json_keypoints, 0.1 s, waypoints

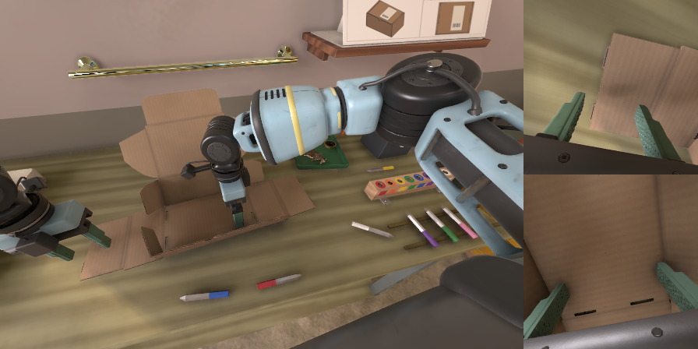R 526 -39 15, 0 0 -100, 100 2 0, 106. L 495 286 33, 0 -6 -100, 6 -100 6, 62. Base. Head -17 46. Camera 224 -24 432, 67 -20 -72, -29 -96 0
{"right": {"points": [525.6, -39.4, 134.8, 462.6, -40.6, 14.7, 589.0, -37.6, 14.9]}, "left": {"points": [495.1, 293.7, 152.8, 497.8, 245.1, 35.7, 493.0, 326.9, 30.4]}, "base": [0.0, 0.0, 0.000], "head": [-0.298, 0.801]}

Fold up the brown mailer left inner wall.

{"right": {"points": [523.8, -38.7, 119.9, 461.1, -39.7, -0.5, 588.1, -36.1, 0.3]}, "left": {"points": [500.8, 289.1, 137.8, 498.9, 240.2, 20.8, 503.5, 321.9, 15.3]}, "base": [-0.1, 0.1, 0.000], "head": [-0.300, 0.798]}
